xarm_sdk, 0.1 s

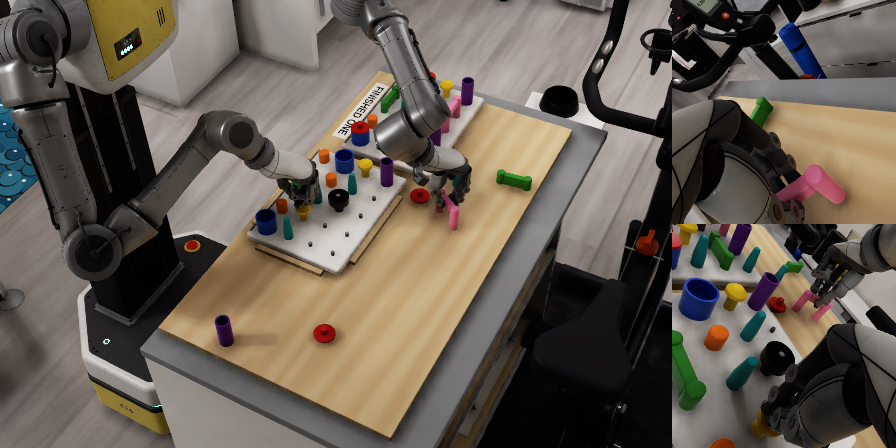R 485 -28 908, 0 1 -100, 85 53 1, 0, tips 18 49 132, 28 55 136, 6 47 131, -11 44 68. L 745 130 888, 0 0 -100, -59 -80 0, 9, tips 16 -35 134, 26 -61 135, 7 -60 135, -11 -47 60. Base. Camera 1244 -1077 2190, -37 58 -72, 87 50 -5
right.set_servo_cartesian([485.0, -27.8, 908.3, 179.6, -0.1, 121.9])
right.set_gripper_position(0)
right.move_thumb(18.4, 49.0, 132.3)
right.move_index(27.9, 54.6, 135.9)
right.move_middle(5.9, 47.0, 130.6)
right.move_ring(-10.6, 44.3, 67.6)
left.set_servo_cartesian([745.4, 129.9, 888.3, -179.9, 0.1, -36.4])
left.set_gripper_position(76)
left.move_thumb(16.0, -34.9, 133.8)
left.move_index(25.9, -60.7, 135.4)
left.move_middle(7.4, -60.1, 135.4)
left.move_ring(-10.8, -46.7, 60.3)
base.move(0.0, 0.0, 0.0)

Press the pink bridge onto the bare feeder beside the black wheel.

right.set_servo_cartesian([488.6, -27.6, 905.7, 180.3, 0.1, 121.7])
right.set_gripper_position(71)
right.move_thumb(15.4, 32.9, 134.3)
right.move_index(26.9, 66.1, 136.9)
right.move_middle(6.9, 67.0, 135.1)
right.move_ring(-10.6, 43.3, 70.2)
left.set_servo_cartesian([748.1, 130.1, 886.6, -180.0, 0.2, -36.4])
left.set_gripper_position(0)
left.move_thumb(12.0, -48.8, 129.2)
left.move_index(24.6, -54.4, 133.2)
left.move_middle(6.5, -53.2, 132.3)
left.move_ring(-10.8, -46.0, 60.6)
base.move(0.1, 0.2, 0.0)
